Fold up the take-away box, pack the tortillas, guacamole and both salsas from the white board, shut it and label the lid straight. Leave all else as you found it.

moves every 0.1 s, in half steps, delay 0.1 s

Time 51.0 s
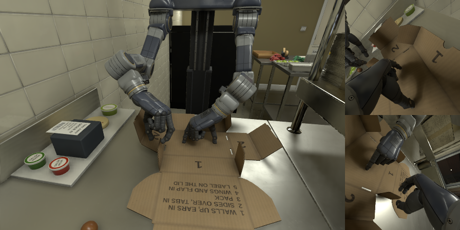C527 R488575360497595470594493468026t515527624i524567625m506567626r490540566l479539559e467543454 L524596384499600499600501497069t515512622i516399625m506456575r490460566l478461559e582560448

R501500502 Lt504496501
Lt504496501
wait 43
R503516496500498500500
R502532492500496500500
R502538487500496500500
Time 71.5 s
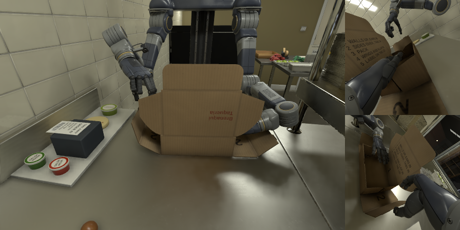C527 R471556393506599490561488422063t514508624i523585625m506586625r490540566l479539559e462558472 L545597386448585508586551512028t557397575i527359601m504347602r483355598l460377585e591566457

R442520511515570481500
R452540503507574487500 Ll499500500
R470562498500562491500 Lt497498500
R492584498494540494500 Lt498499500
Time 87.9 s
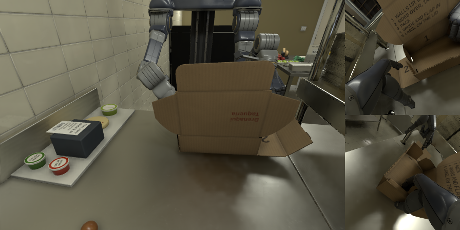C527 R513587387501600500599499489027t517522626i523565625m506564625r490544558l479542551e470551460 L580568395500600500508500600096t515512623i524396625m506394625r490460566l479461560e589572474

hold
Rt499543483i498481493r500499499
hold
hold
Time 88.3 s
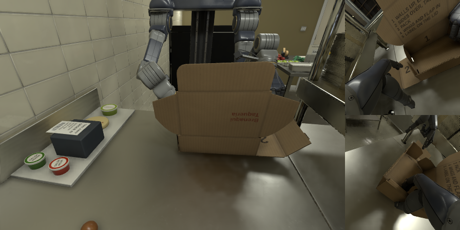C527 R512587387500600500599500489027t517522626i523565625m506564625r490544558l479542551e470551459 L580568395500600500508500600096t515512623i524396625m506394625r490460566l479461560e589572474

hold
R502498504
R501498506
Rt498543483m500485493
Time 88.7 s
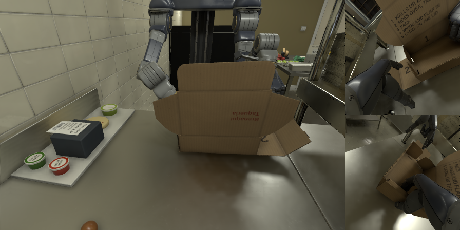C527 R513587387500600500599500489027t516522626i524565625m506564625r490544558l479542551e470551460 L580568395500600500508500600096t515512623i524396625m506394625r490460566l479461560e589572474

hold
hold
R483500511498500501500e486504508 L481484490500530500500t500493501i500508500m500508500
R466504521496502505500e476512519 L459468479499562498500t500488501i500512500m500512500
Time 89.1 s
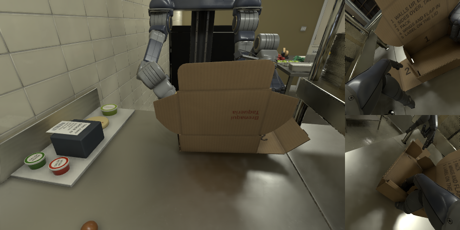C527 R511587388499600500599501489027t516522626i524565625m507564624r490545558l479542551e469551461 L578567394500600500517500598096t515511624i524397625m506395625r490460566l479461560e589572471

R454506525496504505500 L446466475499574498500t500488501i500512500m500512500
R452506528496504505500 L434476479500576500500t500488500i500512500m500512500
R453508527495502507500 L422488485500578500500t499488500i500513500m500512500
R460514523497502506500 L410498489500578500500t500487500i500513500m500512500
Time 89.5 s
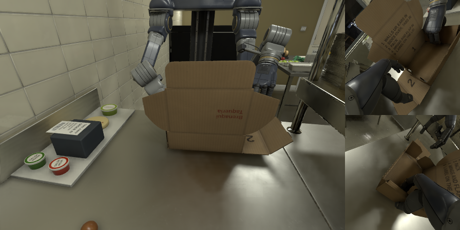C527 R501589393494600496599505487027t516522626i524565625m507564624r490545558l479542551e465556468 L564561389501600500569499573066t515495624i524415625m506412625r490460566l479461560e589566457

R476518515497502504500 L403508493501576502500t500488500i500505500m500512500
R490520507 L398516496501574502500t500496500i500505500m500505500
R497512504t497543483 L397528498498572501500t500497500m500504500
L401542501498564501500i500501500
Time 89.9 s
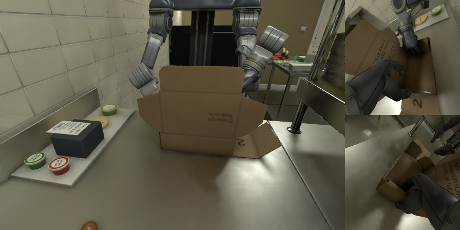C527 R497593395492600495599507486027t516522626i524565625m507564624r490545558l479542551e464558471 L542565387501600500597499523048t515485624i524423625m506422625r490460566l479461560e586559447

L413564508501550502500t501490499i500504500m500506499r500500498l500499498
L430582513501534502500t500498500i500501500m500501500r500499500l500500499
L454590511498520501500t500491499i500505500m500505499r500500499l500500498
L472590508498510501500t499503500i500498500m500498500r500500501l501500501
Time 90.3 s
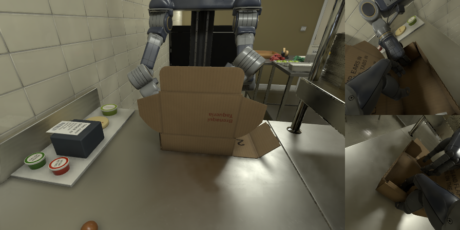C527 R497593395492600495599507486027t515522626i524565625m507564624r490545558l479542551e464558471 L526582388501600501600499494039t515480624i524426625m506425625r490460565l478461559e581558447

L489580506498504501500i500498500
L497568504
L501548502
L502532504
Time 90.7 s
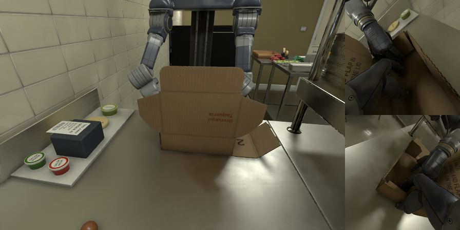C527 R497593395492600495599507486027t515522626i524564625m507564624r490545558l479542551e464558471 L524595388500600500600500492043t515482624i524424625m506424625r490460566l479461560e581561450

R501498502 L505530504
hold
Lt500500501
hold
R501498502502500499500t499533489i498487496m499489495r500499499 Li500498501m501500501
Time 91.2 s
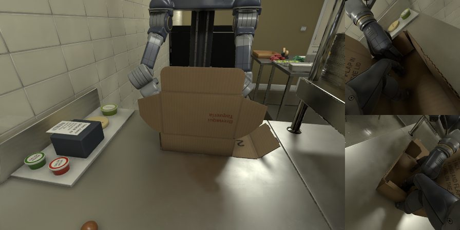C527 R497593395492600495599507486027t515522626i524564625m507564624r489545558l479542551e464558470 L524595388500600499600500492043t515483624i524425625m506424625r490460566l479461560e581560449

R496498505505504497500t499512498i500496499m500496499r500499500
R492498506510510493500t500499500i500501500m500501500r500500501 L505530504502500499500i499498501
R489492506509508491500t500498500i500502500m500502500 Lm500499501
R488484507503504489500t501501500i500500499m500500499 Lt499501501
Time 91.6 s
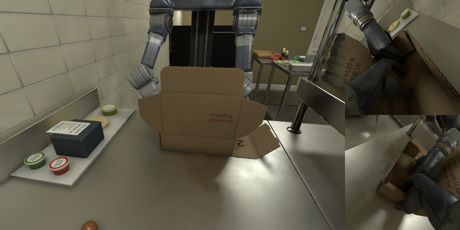C527 R497592396495600500598505482033t514519626i524566625m506566625r489546559l479542551e464557470 L524595388499600499600501492043t516482624i524424625m507423625r490460566l479461560e581560449

R487478505499502489500t501501500i500501500m500500499r500499499
R488476502499502489500t501508498i500496500m500501500r501494507l500497509 Lt499502501
R488482499t501508499i500497501
R488490499t501512498i500498500m500499500
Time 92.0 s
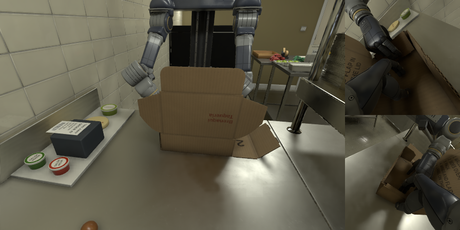C527 R496587397501600499598499482029t515523625i524566626m506567625r490542564l479539557e463557470 L524595388500600499600500492043t515482625i523424625m506424625r490460566l479461560e581560449

R487498500t501513497i499497498m500497499r500499500l500501501
R486500499t501514497i499495498m500495499l501501498
R484502500t501514497i499493498m500495499r500500497 Lt499502500
R484502500t501514497m500495499l501500497 Lt499503500
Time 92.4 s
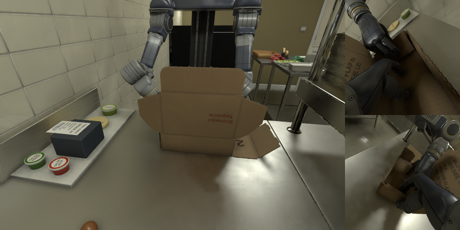C527 R496587397501600499599499483024t515526625i523565625m507565625r490543566l479539558e463557470 L524595388500600499600500492043t515482625i523423626m506423625r490460566l479461560e581560449

R482502500502504499500t501515496r500499498
R481500499501504502500t501516496i499494498m499495498r500499498
R481500499t501517495i499493498m499494498l500501499
Ri499492498m499493498 Lt498504501
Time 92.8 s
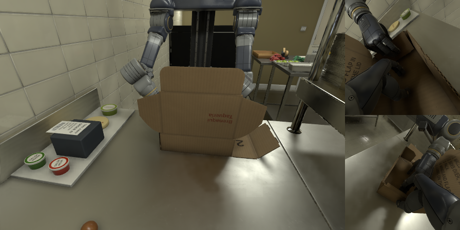C527 R495587397499600499599501483021t515529624i523564625m506564625r490545565l479540556e462557470 L524595388499600499600501492043t516481624i523423626m506423625r490460566l479461560e581560449

R484500500t502518495m500493497l500501499 Lm500501500
Rt502519495i499491498m500492497r500498498 Lt498505501
Rt502520494i499490497m500492497l500500499 Li500501500
Rt502521494m500491497r500498497 Lt498506501
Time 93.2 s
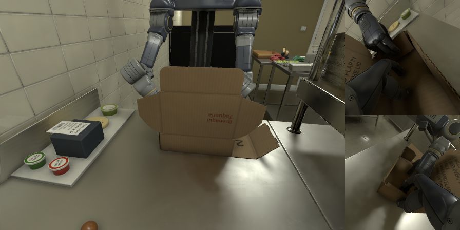C527 R495587397499600499599501483019t515529625i523563625m506564625r489545565l479540555e462557470 L524595388499600499600501492043t515481624i523423626m506423625r490460566l479461560e581560449

Rt502522492i499490496m500491496l500500499
Lt498507501m500502500
Rt501518495i499492498m499492497r500499499 L506526506
R492500498502504495500t500506499i499497500m500497499r500499500 L506506506i500501500
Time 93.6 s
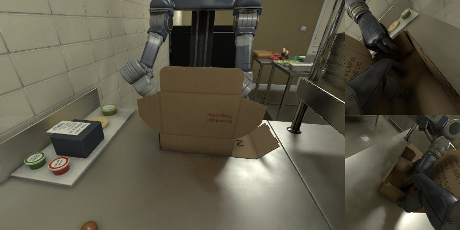C527 R495587397499600499599501483018t515530624i524563625m507563625r489546565l479540554e462557470 L524595388500600499600500492043t515481624i523423625m506423625r490460566l479461560e581560449

R495500496501504493500t500499500i500501500m500501500r500500501 L504480507t498507501i501502500
R498500496t500498500i500503500m500503500 L501442506500496500500
L504408507499494503500t501498500i500501500m500499500
R503500505 L522400511500494513500t501496499
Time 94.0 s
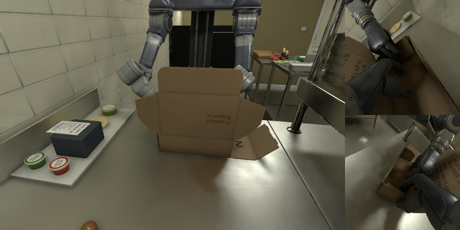C527 R494587396501600500598499482025t515526625i524566625m506566625r489546565l479540554e462557470 L524584389500600500600500495048t514487625i524424626m506425625r490460566l479461560e581560448

L540402515501492522500t501495499i500499500
L557420517501490531500i500499500
L565440520501490536500
L560458518502490533500
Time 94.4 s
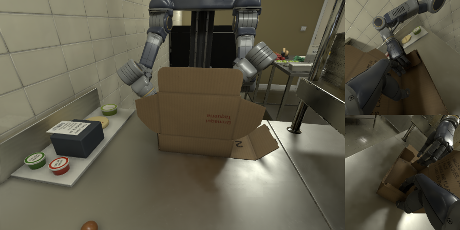C527 R494587396502600500598498481026t514526625i524566625m506566625r489546565l479540554e462557470 L534566392478597498597522502044t515483624i524424626m506424625r490460566l479461560e585563452

Rt501502499 L546470514502492524500
L525484509500496513500
Rt501503499 L509496504
hold
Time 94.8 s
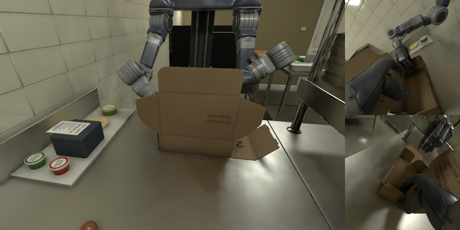C527 R494587396502600500598498481026t515526624i524566625m506566625r489546565l479540554e462557470 L540562394466594497594534505044t515483624i524424626m506424625r490460566l479461560e587565456

hold
hold
Rt501505499i500499500r501494501l500499505
Rt501508498i500497499m500498499r501495499l500499503 L501498506
Rt501509498m500497499r500498497l501500500
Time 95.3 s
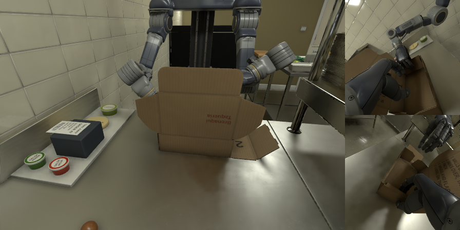C527 R494587396502600500598498481026t515526624i524566625m506566625r490543566l479540556e462557470 L540562394466594498594534505044t515483624i524424626m506424625r490460566l479461560e587565456

Rt500510498r500500497
Rt500510498i499497500r500500497
Rr500500497l500500498
Rt499508498l500500498
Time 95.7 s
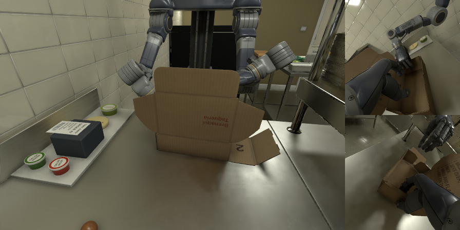C527 R494587396501600500598499481023t516527624i523565625m506564624r490543563l479540555e462557470 L540562394467594498594534505044t515483624i524424626m506424625r490460566l479461560e587565456

Rt499506498i500498499r500500497l500500498
R501500502t499504499i500499499m500500501l500501499
Rr500500498 Lt513494501i501491500m500497501r500500501
Rt498504499r500499498 Lt540475494i501473497m500478503r500501513l500500502
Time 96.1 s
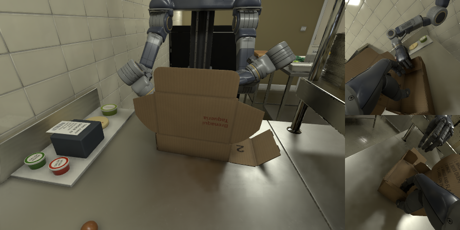C527 R494587396502600500598498481022t516528624i523566625m506565625r490543560l479540553e462557470 L540562394467594498594534505044t515482624i524423626m506424625r490460566l479461560e587565456

Ri500498500m500499500 Lt552453479i502450485m499455498r496477546l497495526
Lt540437462i502447476m498438483r492427549l489465544
Lt503435454i501465479m498450478r492397515l484426530
Li500485487r496418486l485426504
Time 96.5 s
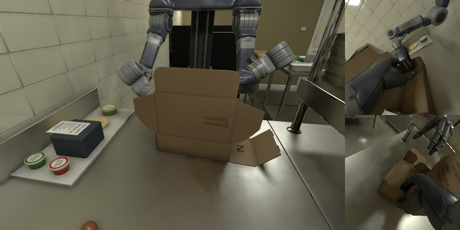C527 R494587396502600500598498481022t515528624i523566625m506565625r490542558l478541553e462557470 L540562394467594498594534505046t574429598i526368609m505368619r484417621l478444597e587565456

Lt486480486i500494494m500489491l488455486
Lt493493495i500495494m500493493r500490491l497485489
Rm500499499l500500501 L503502501501500502500t497498499r500497497l498493493
Rt499503500r500500501 L507524492504504507500l498495494
